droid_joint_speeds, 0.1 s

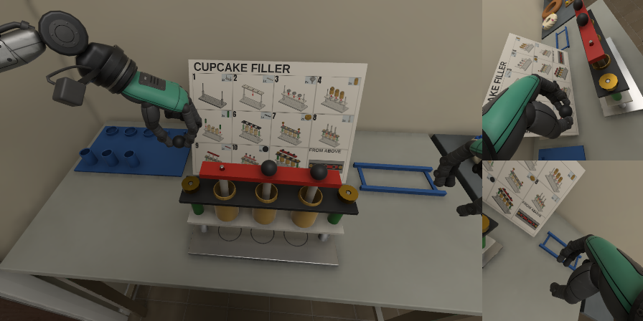R joints 131 97 -121 142 67 -67 42, 386 -273 1007, -1 0 -100, 99 13 -1, 38, tips 15 20 124, 24 73 125, 7 73 125, -10 40 66, -21 39 60. L joints 92 77 -83 118 109 -61 -31, 425 203 1012, 0 0 -100, -37 93 0, 17, tips 16 -31 124, 24 -64 125, 6 -63 125, -10 -42 56, -22 -42 51. Torso joints 269. Base. Head 11 43. Camera 123 15 1321, 65 14 -75, 19 -98 -2

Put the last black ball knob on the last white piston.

[0.00, 0.00, 0.00, 0.00, 0.00, 0.00, 0.00, 0.61, 0.000, 0.000, 0.000, 0.000, 0.000, 0.000, 0.000, 0.000, 0.000, 0.000, 0.000, 0.000, 0.000, 0.000, 0.000, 0.09, -0.28, 0.21, 0.11, 0.34, -0.32, -0.26, 0.97, 0.000, 0.000, 0.000, 0.000, 0.000, 0.000, 0.000, 0.000, 0.000, 0.000, 0.000, 0.000, 0.000, 0.000, 0.000, 0.000, 0.000, 0.000, 0.00, 0.00, 0.00]
